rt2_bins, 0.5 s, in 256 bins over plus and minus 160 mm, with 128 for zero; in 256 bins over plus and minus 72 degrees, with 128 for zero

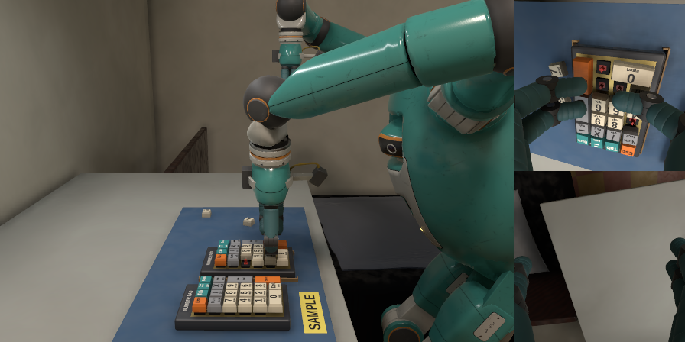R 392 -133 220, 0 0 -100, 0 100 0, 126, tips 0 -75 146, 12 74 147, -12 74 147. L 396 379 55, 1 -25 -97, -8 96 -25, 21, tips 0 20 129, 12 -18 131, -12 -18 130. Camera 337 1071 349, 11 -96 -25, -99 -12 -1

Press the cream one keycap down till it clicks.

0 128 128 128 128 128 128 0 128 128 128 128 128 128 128 128 128 128 125 113 120 127 128 213 128 128 128 128 128 128 128 128 128
